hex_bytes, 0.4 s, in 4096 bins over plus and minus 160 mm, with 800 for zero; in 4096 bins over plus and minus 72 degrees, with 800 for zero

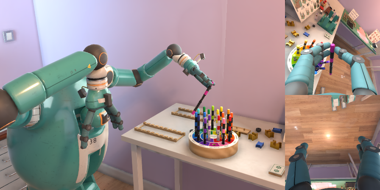R -143 430 893, 0 100 0, 60 1 80, 126, tips 0 -75 146, 12 74 147, -12 74 147. L 277 448 1388, 62 53 -58, -30 -52 -80, 8, tips 0 12 145, 12 -12 147, -12 -12 147. Base. Camera 764, -2 33 94, 100 5 0

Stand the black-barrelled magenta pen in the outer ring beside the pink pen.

8008008008008008000008008008008008008008008008008ADAC191C7BD9C5AE3FFF800800800800800800800800800800800800
